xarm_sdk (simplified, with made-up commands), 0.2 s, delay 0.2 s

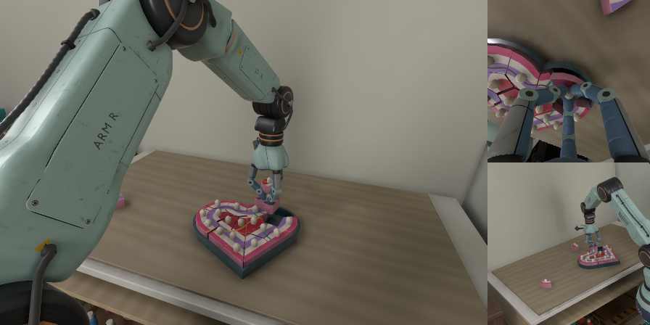R 51 -564 74, -2 2 -100, -89 -45 1, 8, tips 0 -11 143, 11 6 143, -11 6 143. Base. Camera -280 -14 452, 55 -73 -40, -79 -61 2
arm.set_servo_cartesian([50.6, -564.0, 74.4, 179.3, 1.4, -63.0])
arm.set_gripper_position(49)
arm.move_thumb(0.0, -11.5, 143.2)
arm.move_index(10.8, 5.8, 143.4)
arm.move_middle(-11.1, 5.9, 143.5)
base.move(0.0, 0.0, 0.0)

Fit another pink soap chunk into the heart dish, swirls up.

arm.set_servo_cartesian([55.8, -561.5, 56.5, 178.0, 1.0, -62.2])
arm.set_gripper_position(0)
arm.move_thumb(0.0, 2.5, 135.2)
arm.move_index(-12.1, -3.5, 127.5)
arm.move_middle(11.5, -6.0, 127.7)
